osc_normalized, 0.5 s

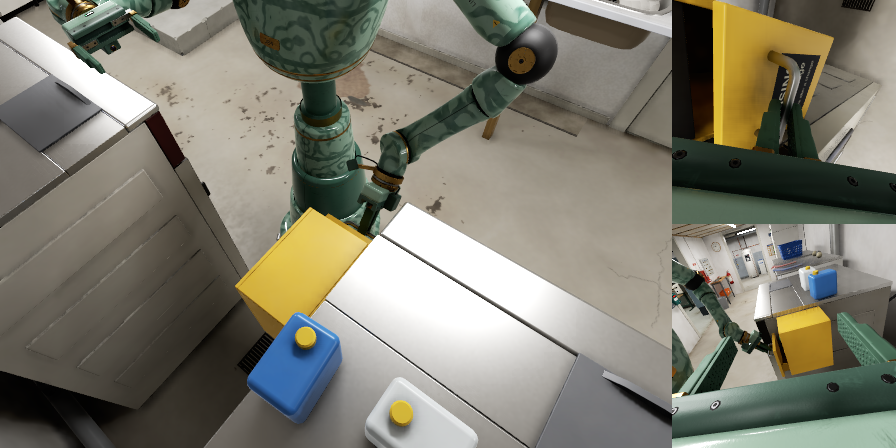R 402 -106 1329, 9 99 -7, 100 -9 -1, 110. L 283 361 966, 64 1 -77, -77 -1 -64, 10. Camera 679 640 1774, -39 -36 -85, -61 79 -5

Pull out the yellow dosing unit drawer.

[-0.001, 0.001, 0.000, 0.000, 0.000, 0.000, -1.00, -0.562, -0.008, 0.001, 0.000, 0.000, 0.000, 0.99]
